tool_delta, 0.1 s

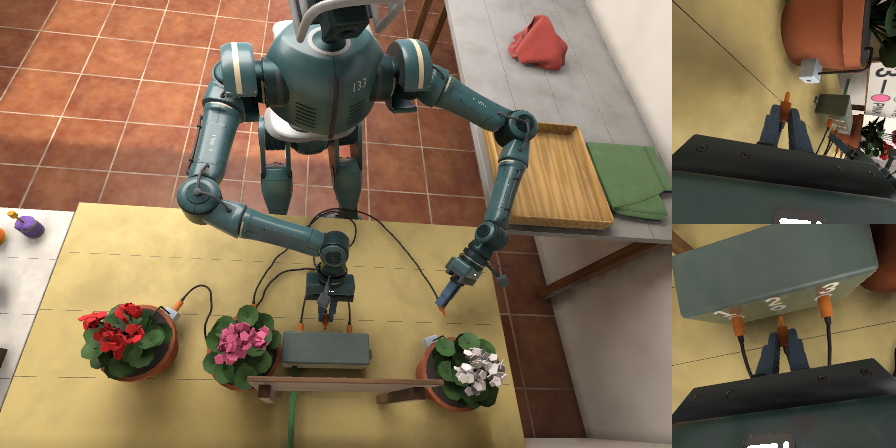R 84 913 217, -1 87 -49, -100 0 1, 13. L 388 911 262, -47 60 -65, -66 -73 -19, 13. Base. Camera 966, 11 88 46, 99 -12 0

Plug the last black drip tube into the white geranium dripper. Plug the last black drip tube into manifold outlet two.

R506502503500500500487 L500500500500500500487 B500500500
